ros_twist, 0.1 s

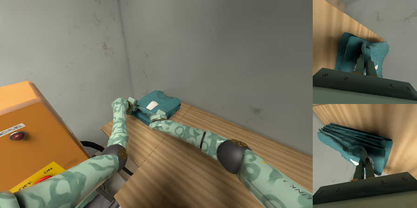R 643 100 91, 77 20 -61, -64 38 -67, 6. L 729 260 90, 76 -17 -63, 56 -32 76, 7. Base. Head 10 38. Camera 159 15 587, 78 14 -62, 17 -99 0

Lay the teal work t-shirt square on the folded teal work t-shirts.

right_twist: {linear: {x: -0.017, y: 0.015, z: -0.013}, angular: {x: -0.26, y: -0.13, z: -0.09}}
right_gripper: {position: 0.000}
left_twist: {linear: {x: -0.009, y: 0.013, z: -0.015}, angular: {x: -0.07, y: -0.12, z: 0.04}}
left_gripper: {position: 0.004}
cmd_vel: {linear: {x: 0.000, y: 0.000}, angular: {z: 0.00}}
head: {pan: 0.00, tilt: 0.00}
